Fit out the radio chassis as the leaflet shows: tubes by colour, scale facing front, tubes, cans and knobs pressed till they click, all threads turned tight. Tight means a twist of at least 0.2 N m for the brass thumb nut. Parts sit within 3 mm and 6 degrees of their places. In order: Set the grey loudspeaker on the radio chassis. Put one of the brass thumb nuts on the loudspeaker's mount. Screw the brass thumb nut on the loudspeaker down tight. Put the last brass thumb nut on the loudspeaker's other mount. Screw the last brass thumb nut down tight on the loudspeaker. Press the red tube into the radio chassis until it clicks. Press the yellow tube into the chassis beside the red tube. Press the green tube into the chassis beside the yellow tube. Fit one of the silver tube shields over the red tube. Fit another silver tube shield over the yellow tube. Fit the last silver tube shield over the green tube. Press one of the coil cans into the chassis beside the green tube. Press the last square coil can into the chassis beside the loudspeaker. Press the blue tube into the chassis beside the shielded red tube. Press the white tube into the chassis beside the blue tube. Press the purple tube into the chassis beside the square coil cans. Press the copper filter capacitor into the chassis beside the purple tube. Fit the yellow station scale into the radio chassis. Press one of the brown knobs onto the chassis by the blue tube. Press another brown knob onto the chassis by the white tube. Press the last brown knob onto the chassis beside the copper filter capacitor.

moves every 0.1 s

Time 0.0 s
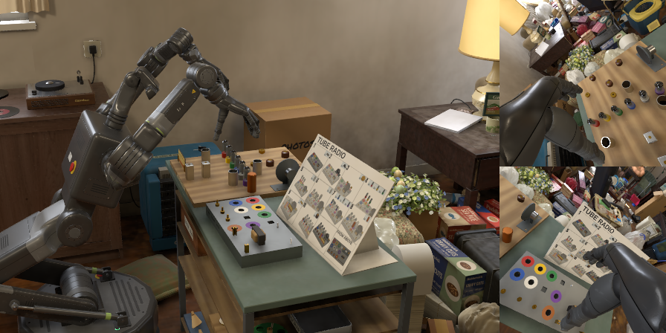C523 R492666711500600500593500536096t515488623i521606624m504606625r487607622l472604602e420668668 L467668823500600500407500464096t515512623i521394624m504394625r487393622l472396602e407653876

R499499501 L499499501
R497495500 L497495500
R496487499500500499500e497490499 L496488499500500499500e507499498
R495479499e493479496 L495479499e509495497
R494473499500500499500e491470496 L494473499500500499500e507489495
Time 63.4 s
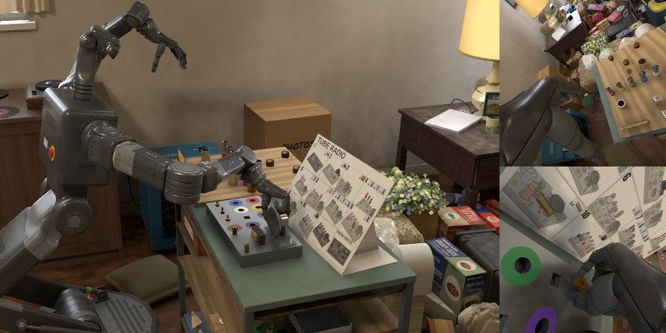C523 R525733697505592461599499511017t510524625i521567626m507545569r490542561l479540556e459676644 L429647833500600500412500452096t515512623i521394624m504394625r487393622l472396602e356635869

Rt485508500i514493500
Rt492509499i508492499
Rt502511499i500490498
Rt509513498i493487496
Rt512514498i492486495
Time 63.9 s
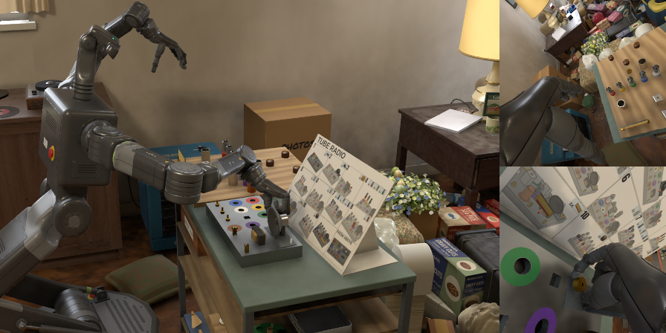C523 R525732697505592462599499511002t500534624i529556625m507545569r490542561l479540556e459676644 L429647833500600500412500452096t515512623i521394624m504394625r487393622l472396602e356635869

Rt514510499i494490496
Ri494490496
Rt513511498i493490496
Rt511512496
Rt512513495i494490495
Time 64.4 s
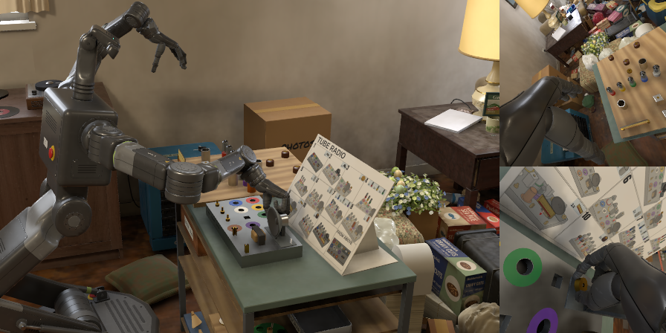C523 R525733698505592462599499512006t508530625i524559625m507545569r490542561l479540556e460676645 L429647833500600500412500452096t515512623i521394624m504394625r487393622l472396602e356635869

Rt511514495i494489495
Rt510515495
Rt508515495i496486495
Rt506515495
Rt500496500i497502500
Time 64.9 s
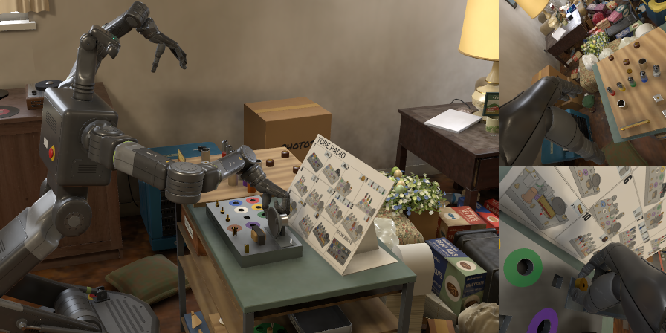C523 R525733698505592462599500512008t517531624i516563626m507545569r490542561l479540556e460676645 L429647833500600500412500452096t515512623i521394624m504394625r487393622l472396602e356635869

Rt499493500i499505500
Rt497493500
Rt493496500i505502499
Rt487502500i511498500
Rt485507500i515494500
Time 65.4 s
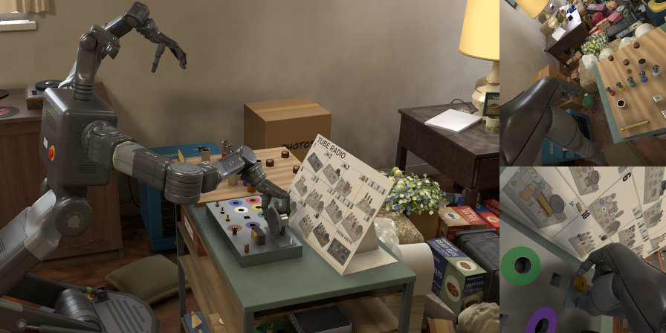C523 R525733697505592461599499511017t510525624i521567625m507545569r490542561l479540556e459676644 L429647833500600500412500452096t515512623i521394624m504394625r487393622l472396602e356635869

Rt488509500i511492500
Rt497509500i503491499
Rt507512499i496488497
Rt512514498i492486495
Rt514510499i493489496
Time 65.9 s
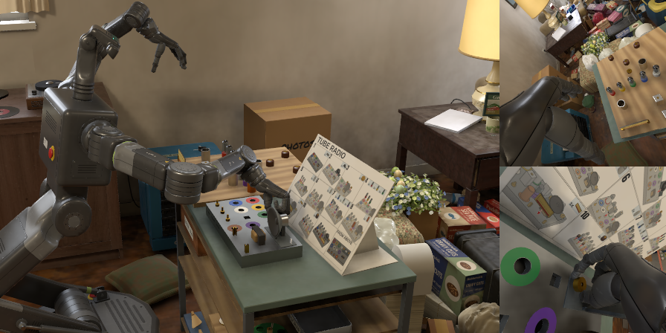C523 R525732697505592462599499511002t500534624i529556625m507545569r490542561l479540556e459676645 L429647833500600500412500452096t515512623i521394624m504394625r487393622l472396602e356635869

hold
Rt514510498i494490496
Rt512512497
Rt511513496i494489495
Rt511514495i494489495
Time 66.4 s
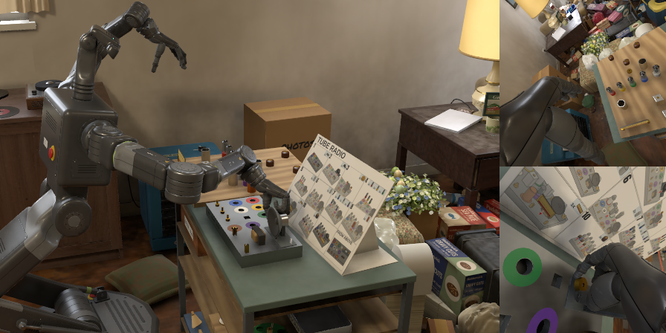C523 R525733698505592462599500512007t510530625i524560626m507545569r490542561l479540556e460676645 L429647833500600500412500452096t515512623i521394624m504394625r487393622l472396602e356635869

Ri494488495
Rt509515495
Rt507515495i498485495
Rt501498500i497501500
Rt500495500i497504500
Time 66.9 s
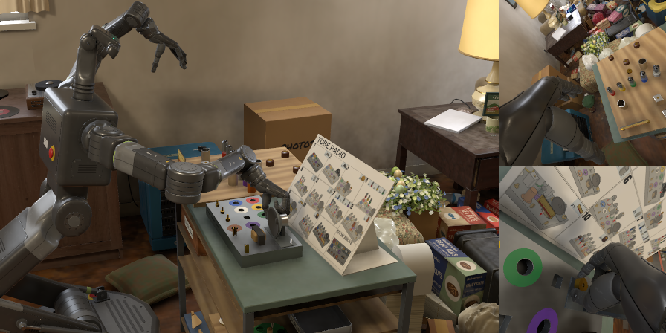C523 R525733698505592462599500512010t517530624i516564626m507545569r490542561l479540556e460676645 L429647833500600500412500452096t515512623i521394624m504394625r487393622l472396602e356635869

Rt499493500i498505499
Rt495495499i502503499
Rt489499500i509499500
Rt485505500i514495500
Rt486508500i513492500
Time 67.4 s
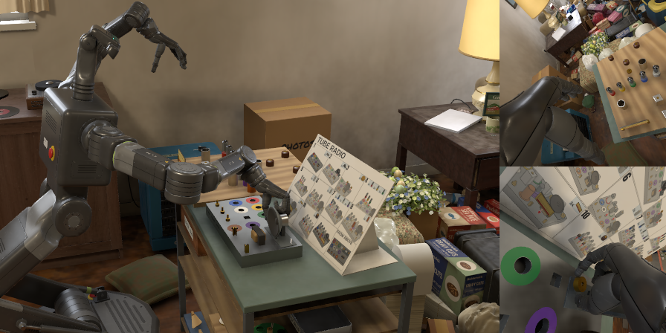C523 R525732697505592461599499511013t503527624i527564626m507545569r490542561l479540556e459676644 L429647833500600500412500452096t515512623i521394624m504394625r487393622l472396602e356635869

Rt494509500i507492499
Rt503511499i498490498
Rt511514498i493487496
Rt512514498i492486496
Rt514510499i494490497
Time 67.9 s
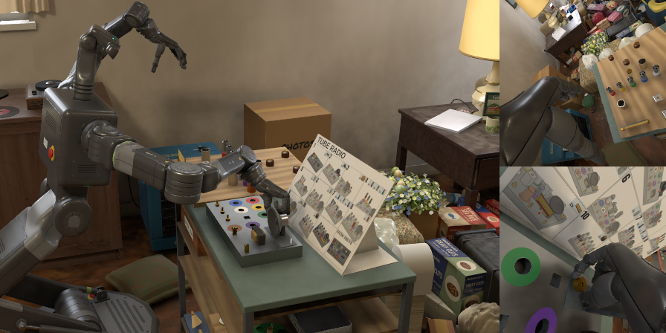C523 R525732698505592462599499511003t501533624i529557625m507545569r490542561l479540556e459676645 L429647833500600500412500452096t515512623i521394624m504394625r487393622l472396602e356635869

Ri494490496
Rt513511497i494490495
Rt512512496i494490495
Rt511513495i493489495
Rt511514495
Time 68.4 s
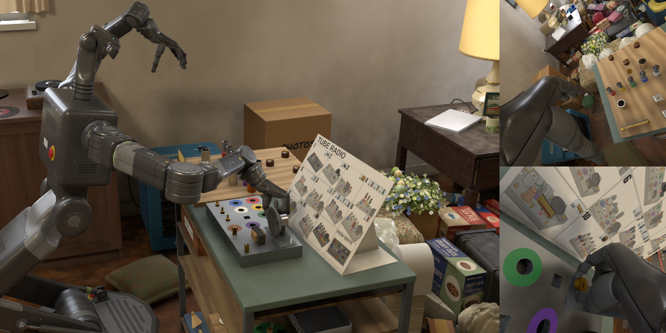C523 R525733698505592462599500512008t511530625i522561626m507545569r490542561l479540556e460676645 L429647833500600500412500452096t515512623i521394624m504394625r487393622l472396602e356635869

Ri495487495
Rt507515495i497486495
hold
Rt500496500i498503500
Rt499493500i499505499
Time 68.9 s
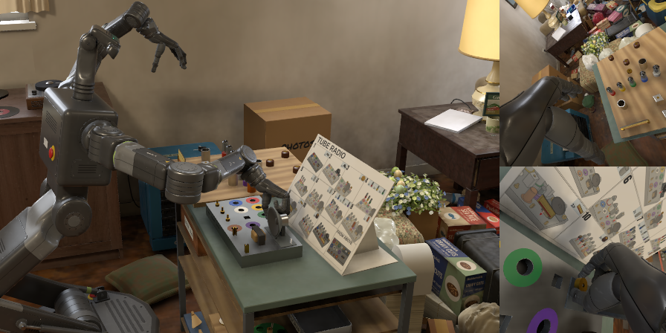C523 R525733698505592462599500512011t518529624i515565626m507545569r490542561l479540556e460676645 L429647833500600500412500452096t515512623i521394624m504394625r487393622l472396602e356635869

Rt497493500i501504499
Rt491497500i506501500
Rt486502500i512497500
Rt484507500i514493500
Rt490509500i510492500
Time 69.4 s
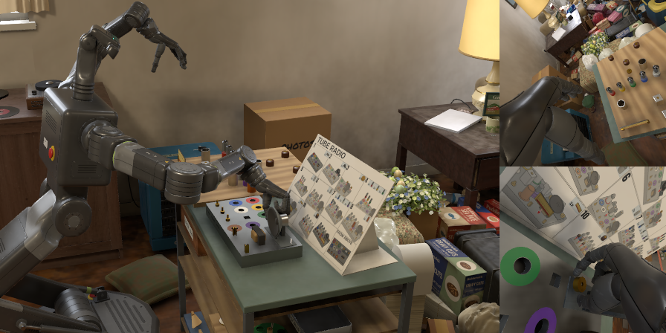C523 R525732697505592461599499511010t501528624i529562625m507545569r490542561l479540556e459676644 L429647833500600500412500452096t515512623i521394624m504394625r487393622l472396602e356635869

Rt500510500i502491499
Rt509513499i495488497
Rt512514498i492486495
Rt514510499i493489496
hold
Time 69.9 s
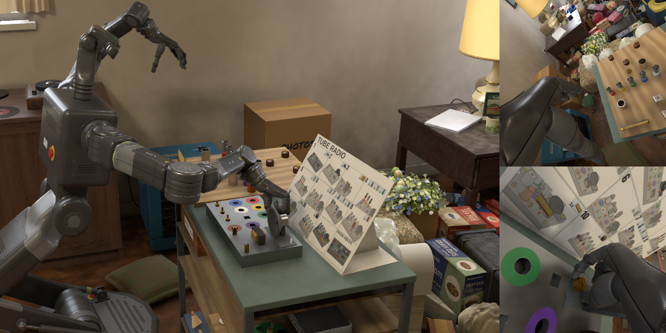C523 R525732697505592462599499511002t501533624i529556625m507545569r490542561l479540556e459676645 L429647833500600500412500452096t515512623i521394624m504394625r487393622l472396602e356635869

Rt514510498i493490496
Rt511512496
Rt511513495i493490495
Rt511514495i494489495
Rt510515495i494488495
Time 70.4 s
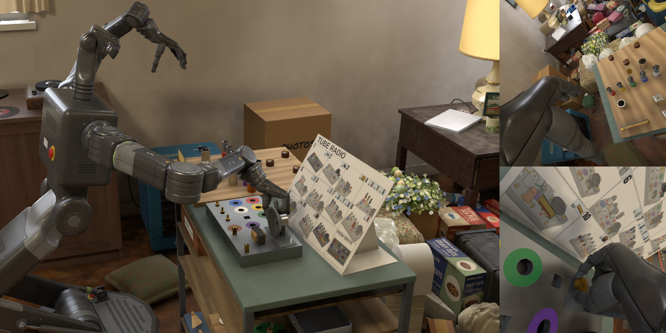C523 R525733698505592462599500512008t512530624i522561626m507545569r490542561l479540556e460676645 L429647833500600500412500452096t515512623i521394624m504394625r487393622l472396602e356635869

Rt508515495
Rt506515495
Rt500497500i498501500
Rt499494500i498504500
Rt499493500i499505499
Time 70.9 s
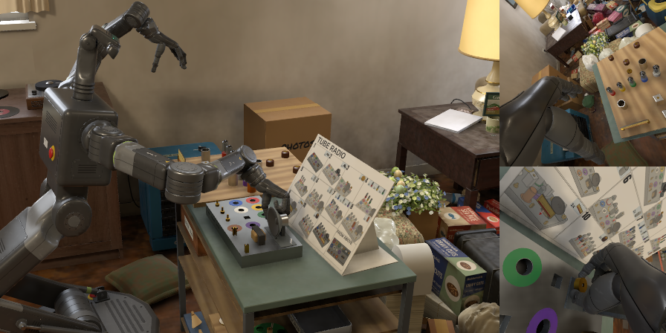C523 R525733698505592462599500512012t517528624i515565626m507545569r490542561l479540556e460676645 L429647833500600500412500452096t515512623i521394624m504394625r487393622l472396602e356635869

Rt494496500i504503499
Rt488500500i510499500
Rt484506500i514494500
Rt487508500i513492500
Rt495509500i505491499
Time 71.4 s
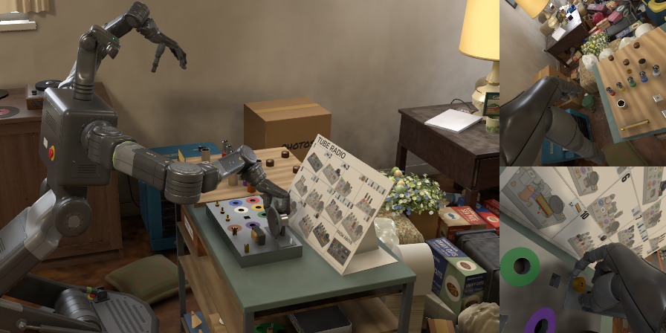C523 R525732697505592462599499511008t499530624i531560625m507545569r490542561l479540556e459676644 L429647833500600500412500452096t515512623i521394624m504394625r487393622l472396602e356635869

R499500500t505512499i497489498
Rt512514498i492486496
Rt515510499
Ri494490496
Ri494490496
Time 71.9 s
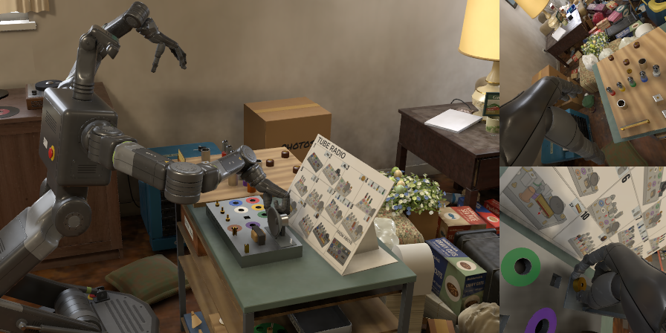C523 R525732698505592462599499512004t506531625i528556625m507545569r490542561l479540556e459676645 L429647833500600500412500452096t515512623i521394624m504394625r487393622l472396602e356635869

Rt511512497i493490496
Rt511513496i493490495
Rt511514495i493490495
Rt510515495i494489495
Rt509515495
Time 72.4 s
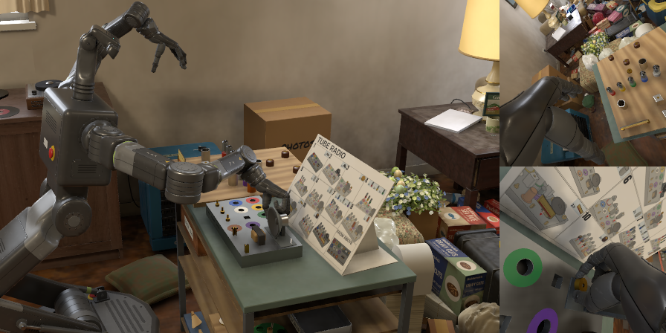C523 R525733698505592462599500512008t514530625i519562626m507545569r490542561l479540556e460676645 L429647833500600500412500452096t515512623i521394624m504394625r487393622l472396602e356635869

Rt508515495i498486495
Rt501498500i496501500
Rt500496500i497504500
Rt500494500i498505500
Rt497495499i502503499
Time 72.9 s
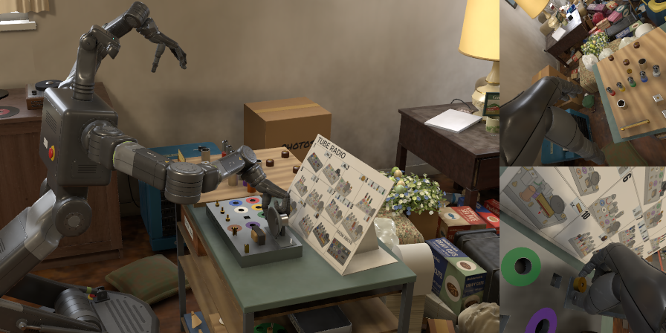C523 R525733697505592461599500511016t516526624i515567626m507545569r490542561l479540556e460676645 L429647833500600500412500452096t515512623i521394624m504394625r487393622l472396602e356635869

Rt491499500i508500500
Rt485504500i513496500
Rt485508500i514493500
Rt492509500i508492500
Rt502510499i500490498
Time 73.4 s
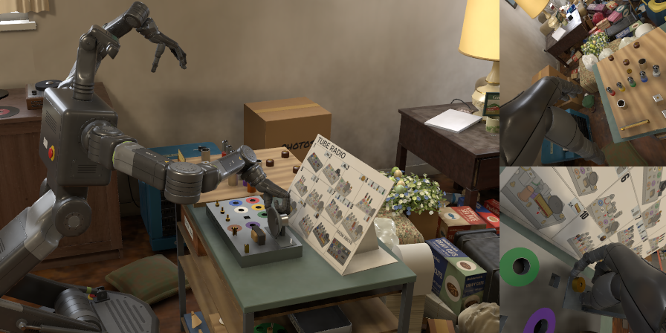C523 R525732697505592462599499511005t499532624i531559626m507545569r490542561l479540556e459676644 L429647833500600500412500452096t515512623i521394624m504394625r487393622l472396602e356635869

Rt510513499i494487497
Rt512514498i492486495
Rt514510499i493489496
hold
Rt513511497i493490495
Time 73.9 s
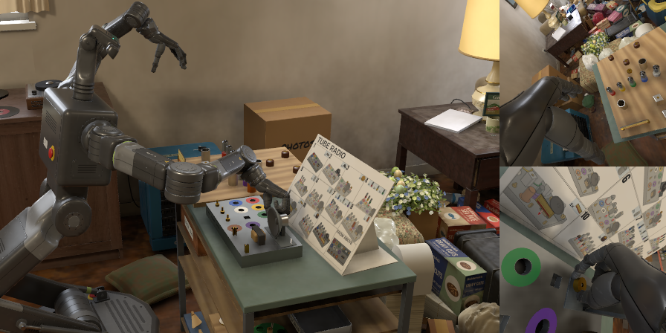C523 R525732698505592462599499512005t505531625i527557625m507545569r490542561l479540556e460676645 L429647833500600500412500452096t515512623i521394624m504394625r487393622l472396602e356635869

Rt512512496
Rt512513496i493489495
Rt511514495i494488495
Rt510515495i495487495
Rt508516495i496486495
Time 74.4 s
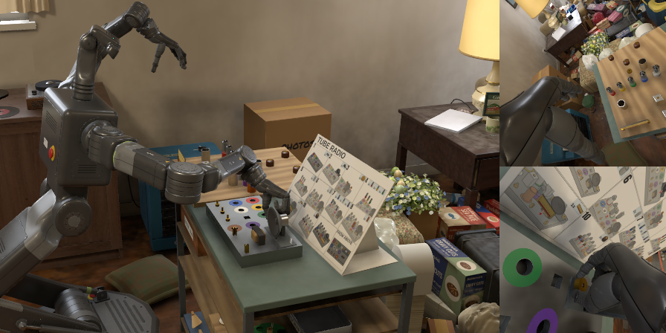C523 R525733698505592462599500512009t515530624i518562626m507545569r490542561l479540556e460676645 L429647833500600500412500452096t515512623i521394624m504394625r487393622l472396602e356635869

Rt506516495
Rt500497500i498502500
Rt499494500i499505500
Rt498494500i501504500
Rt493497500i505502500
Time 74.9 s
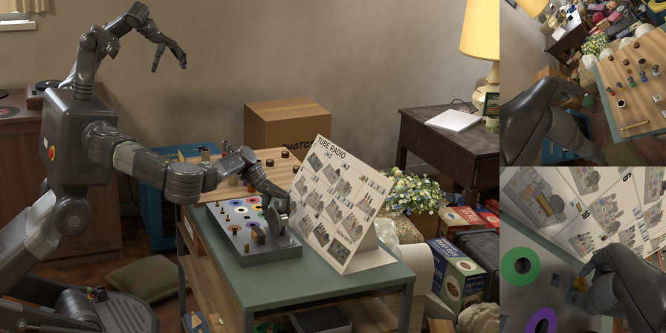C523 R525733697505592461599500511016t516526624i515567626m507545569r490542561l479540556e459676644 L429647833500600500412500452096t515512623i521394624m504394625r487393622l472396602e356635869

Rt487502500i511498500
Rt484506500i514494500
Rt488508500i511492499
Rt498509500i504491499
Rt507512499i496488497
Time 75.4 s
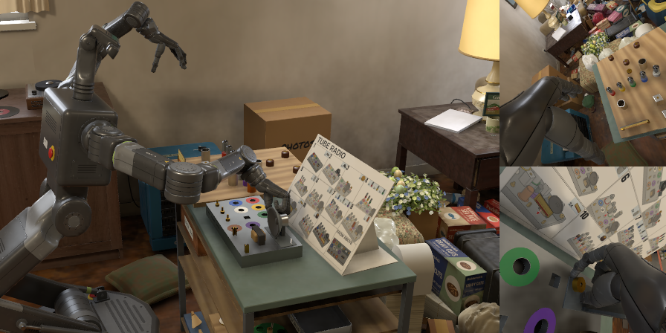C523 R525732697505592462599499511003t500533625i530558625m507545569r490542561l479540556e459676644 L429647833500600500412500452096t515512623i521394624m504394625r487393622l472396602e356635869

Rt512514498i492486496
Rt514510499i493489496
hold
Rt514510498i494490495
Rt514511497i493489495
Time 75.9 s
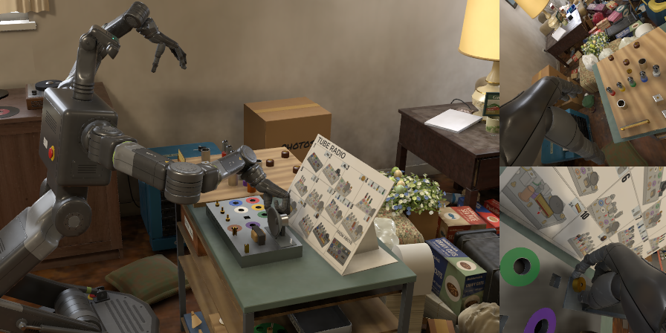C523 R525732697505592462599499511005t503532625i527559626m507545569r490542561l479540556e459676644 L429647833500600500412500452096t515512623i521394624m504394625r487393622l472396602e356635869

Rt514512496
Rt514513496i494487495
Rt513514495i495486494
Rt512515495i495486494
hold
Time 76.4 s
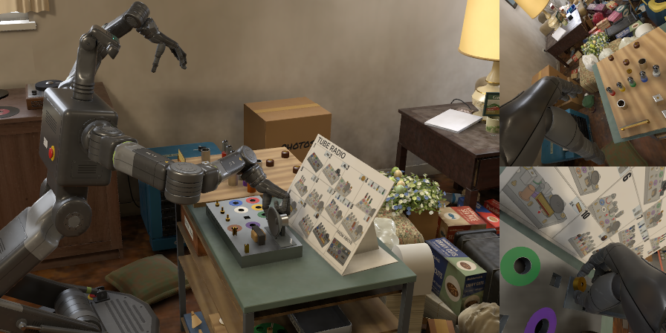C523 R525733697505592461599500511009t512530624i518563626m507545569r490542561l479540556e459676644 L429647833500600500412500452096t515512623i521394624m504394625r487393622l472396602e356635869

Rt504498500i497500499
Rt502495500i499503500
Rt502494500i500504500
Rt497496500i503503500
Rt490500500i509500500
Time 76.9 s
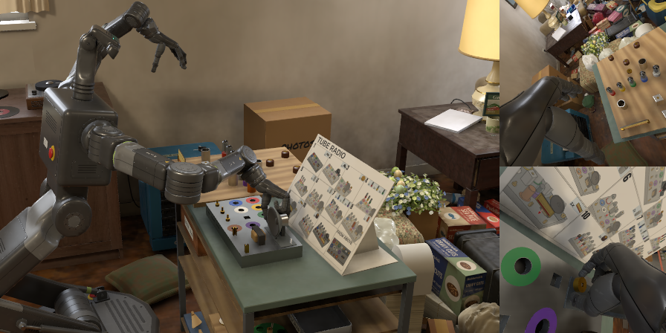C523 R525733697505592462599499512017t514524624i517568626m507545569r490542561l479540556e460676645 L429647833500600500412500452096t515512623i521394624m504394625r487393622l472396602e356635869

Rt485505500i514495500
Rt486508500i514492500
Rt494509500i507492499
Rt503511500i498490498
Rt510514498i492487496
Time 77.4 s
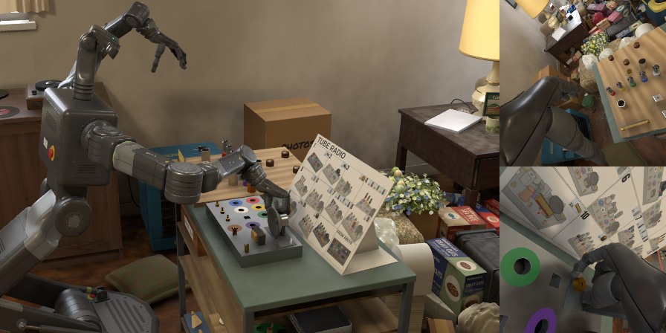C523 R525732697505592462599499511002t500534624i530557625m507545569r490542561l479540556e459676645 L429647833500600500412500452096t515512623i521394624m504394625r487393622l472396602e356635869

Rt512514498i492486496
Rt514509499i494490497
Ri494490496
Rt515510498i494490495
Rt514511497i494489495
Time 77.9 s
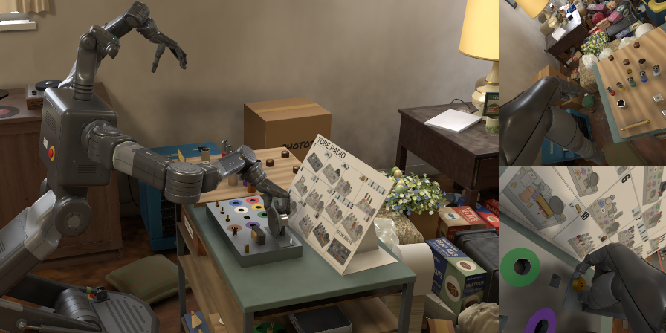C523 R525732698505592462599499512005t505532625i526559626m507545569r490542561l479540556e460676645 L429647833500600500412500452096t515512623i521394624m504394625r487393622l472396602e356635869

Rt514512496i494488495
Rt513513495i494487494
Rt513514495i495486494
Rt511515495i497485494
hold
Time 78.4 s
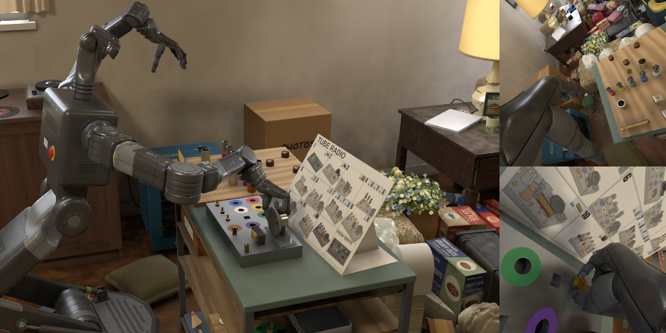C523 R525733697505592461599500512009t515530624i517563626m507545569r490542561l479540556e460676645 L429647833500600500412500452096t515512623i521394624m504394625r487393622l472396602e356635869

Rt503497500i498502500
Rt501494500i498504500
Rt499494500i500504500
Rt492498500i506501500
Rt487503500i513497500
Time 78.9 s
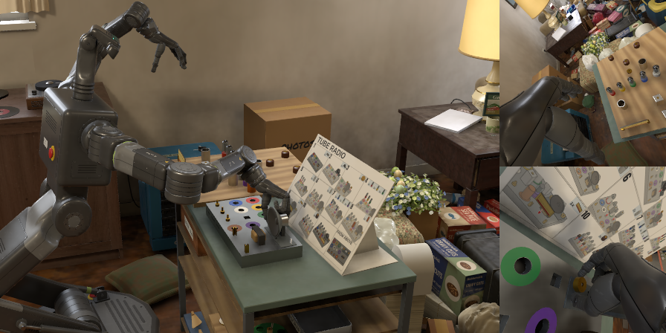C523 R525733697505592461599499511017t511524624i519567626m507545569r490542561l479540556e459676645 L429647833500600500412500452096t515512623i521394624m504394625r487393622l472396602e356635869

Rt485507500i515493500
Rt490508500i510492499
Rt499510500i501491499
Rt508513499i494488497
Rt512514498i492486495
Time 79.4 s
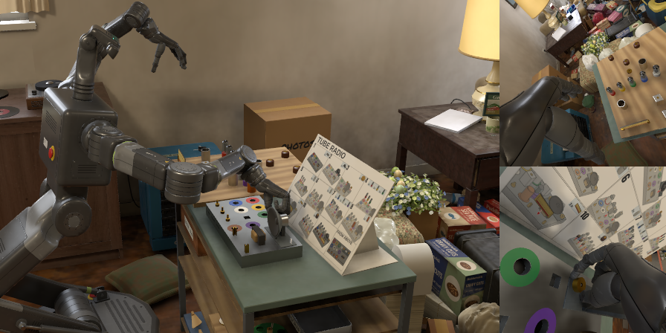C523 R525732697505592462599499511002t501534624i529557625m507545569r490542561l479540556e459676645 L429647833500600500412500452096t515512623i521394624m504394625r487393622l472396602e356635869

Rt514509499i494489496
Ri494490496
Rt514510498i493490495
Rt514511497i493489495
Rt513511496i493489495
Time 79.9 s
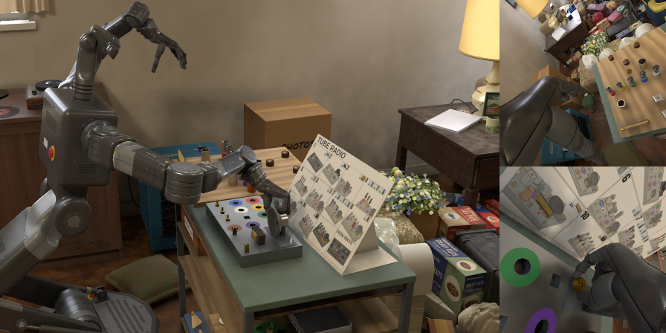C523 R525732698505592462599499511006t506532624i525559626m507545569r490542561l479540556e459676645 L429647833500600500412500452096t515512623i521394624m504394625r487393622l472396602e356635869

Rt513513496i493488495
Rt513514495
Ri496485495
Rt509516495
Rt503498500i497501500
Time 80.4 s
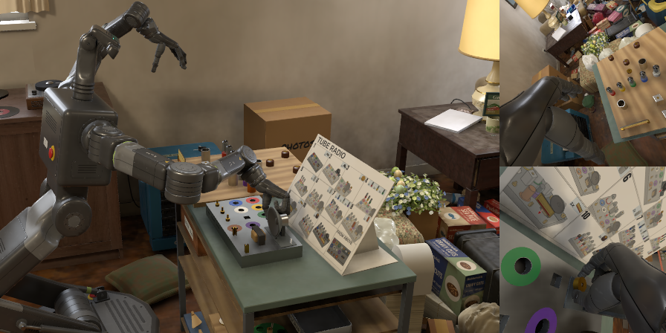C523 R525733697505592461599500512009t514530624i516564626m507545569r490542561l479540556e460676645 L429647833500600500412500452096t515512623i521394624m504394625r487393622l472396602e356635869

Rt502495500i499503499
Rt501494500i500504499
Rt496496500i504502499
Rt489501500i510499500
Rt484506500i514494500
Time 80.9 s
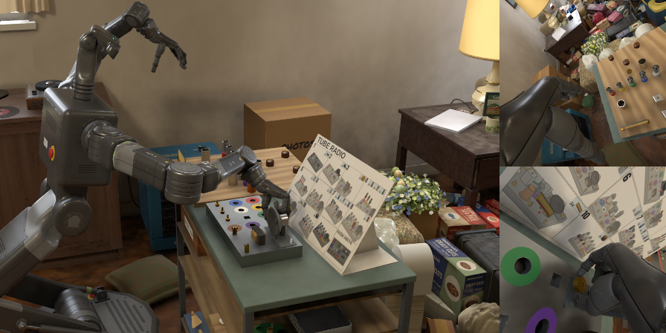C523 R525733697505592461599499511016t508525624i523566625m507545569r490542561l479540556e459676645 L429647833500600500412500452096t515512623i521394624m504394625r487393622l472396602e356635869

Rt486508500i512492500
Rt495509500i505492500
Rt505512499i497490498
Rt512514498i493486496
Rt514509499i493489496
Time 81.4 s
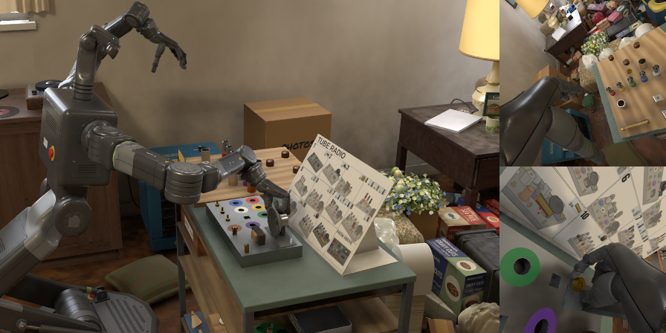C523 R525732697505592462599499511001t500535624i529557625m507545569r490542561l479540556e459676644 L429647833500600500412500452096t515512623i521394624m504394625r487393622l472396602e356635869

Rt514509499
Ri493489496
Rt514510497i494489495
Ri494489495
Rt513512495i493488494
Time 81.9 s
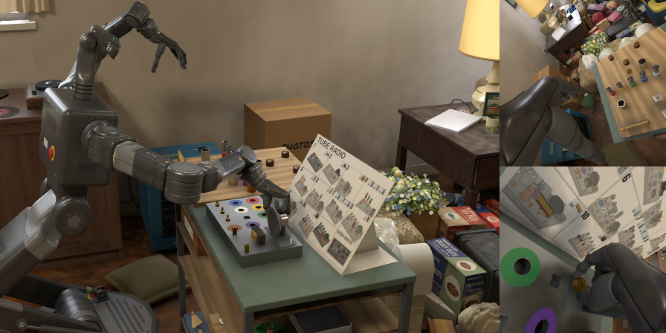C523 R525733697505592462599499512007t507531624i524560626m507545569r490542561l479540556e459676645 L429647833500600500412500452096t515512623i521394624m504394625r487393622l472396602e356635869

Rt513513495
Rt512515495i495486494
Rt510515496
Rt504499500i497500500
Rt502496500i498502500
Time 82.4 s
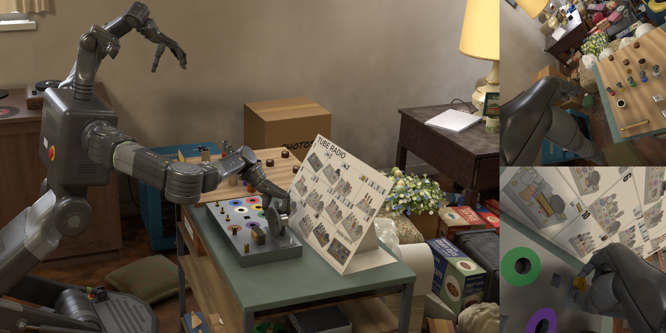C523 R525733697505592461599500512011t515529624i516564626m507545569r490542561l479540556e459676645 L429647833500600500412500452096t515512623i521394624m504394625r487393622l472396602e356635869

Rt502494500i499504500
Rt498496500i502503499
Rt492499500i508501500
Rt486504500i513496500
Rt485508500i514493500
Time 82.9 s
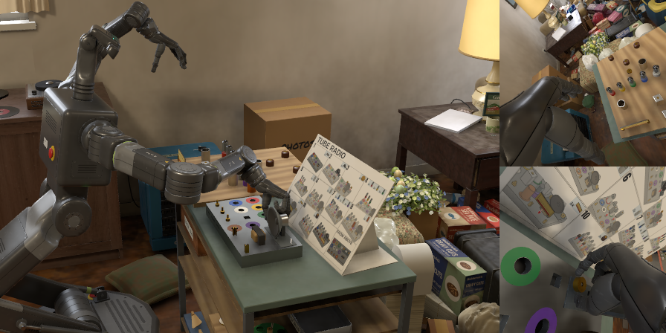C523 R525733697505592461599499511014t505526624i526565626m507545569r490542561l479540556e459676644 L429647833500600500412500452096t515512623i521394624m504394625r487393622l472396602e356635869

Rt491509500i508492500
Rt501511500i500490499
Rt510513499i494487497
Rt512514498i492486495
Rt514509499i493489496
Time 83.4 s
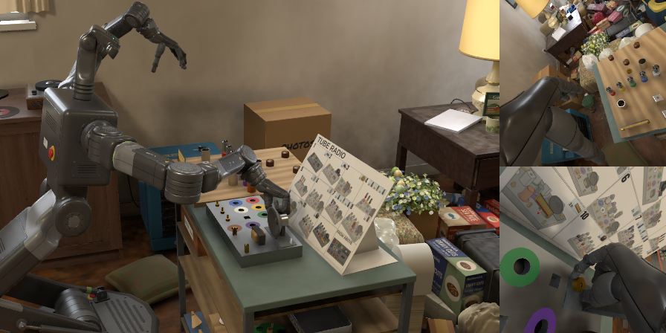C523 R525732697505592462599499511001t501535624i529557625m507545569r490542561l479540556e459676645 L429647833500600500412500452096t515512623i521394624m504394625r487393622l472396602e356635869

hold
Rt514509498i493489495
Rt514511497
Rt514511496i493489494
Rt513513495i494488494
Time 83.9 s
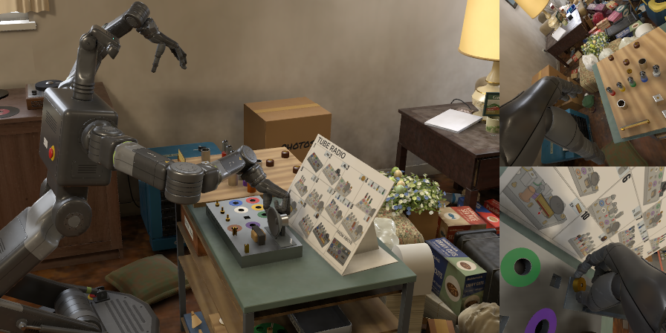C523 R525733698505592462599499512008t508531624i522561626m507545569r490542561l479540556e460676645 L429647833500600500412500452096t515512623i521394624m504394625r487393622l472396602e356635869

Rt513514495i495487494
Rt511515495i497485495
hold
Rt503497500i497501500
Rt502494500i498504499
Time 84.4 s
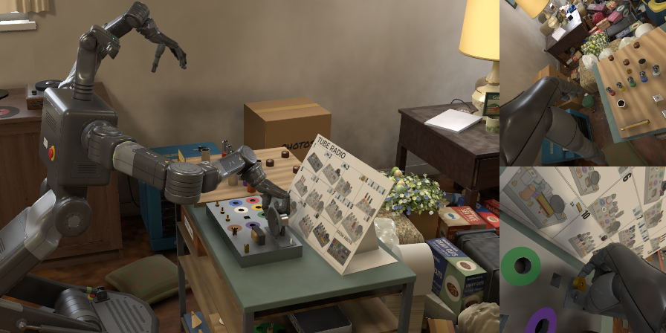C523 R525733697505592461599500512010t515529624i516564626m507545569r490542561l479540556e459676644 L429647833500600500412500452096t515512623i521394624m504394625r487393622l472396602e356635869

Rt500494500i500504499
Rt494497500i505502500
Rt488502500i512498500
Rt485507500i515493500
Rt489509500i511492500
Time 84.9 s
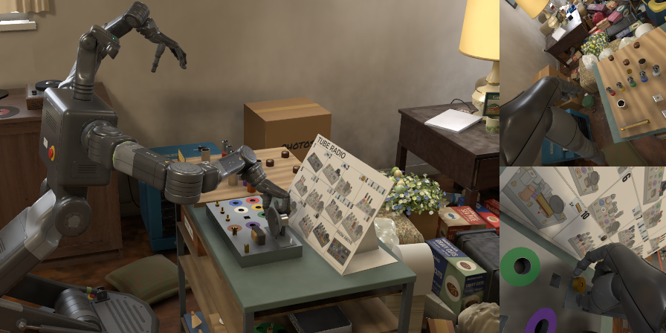C523 R525732697505592462599499511011t502528624i529563625m507545569r490542561l479540556e459676644 L429647833500600500412500452096t515512623i521394624m504394625r487393622l472396602e356635869

Rt497510500i503491499
Rt506512499i495489497
Rt511514498i492486496
Rt514509499i493489497
hold
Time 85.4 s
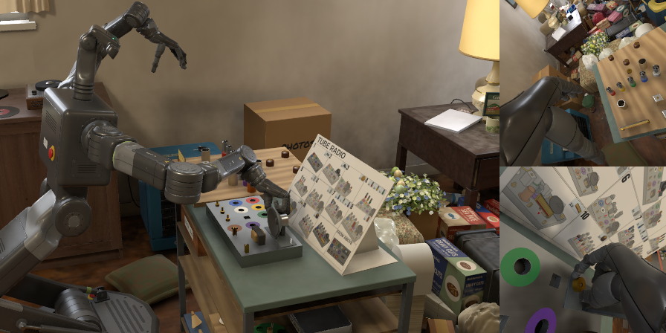C523 R525732698505592462599499511002t501534624i528557626m507545569r490542561l479540556e460676645 L429647833500600500412500452096t515512623i521394624m504394625r487393622l472396602e356635869

Rt514509498i494489495
Ri493489494
Rt513512496
Ri493488495
Rt513514495
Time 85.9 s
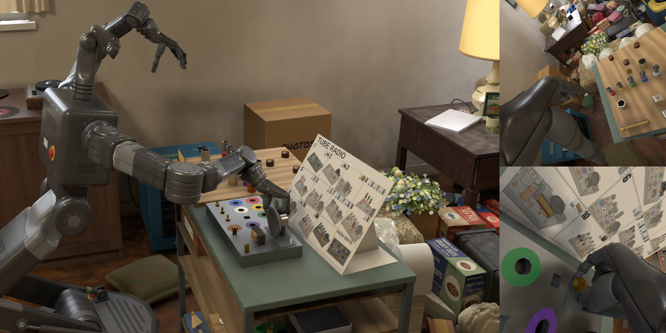C523 R525733698505592462599499512008t508530624i523561625m507545569r490542561l479540556e460676645 L429647833500600500412500452096t515512623i521394624m504394625r487393622l472396602e356635869

Ri496486495
Rt510516495i498485495
Rt504499500i496500500
Rt503495500i498503500
R499499500t502494500i499504499
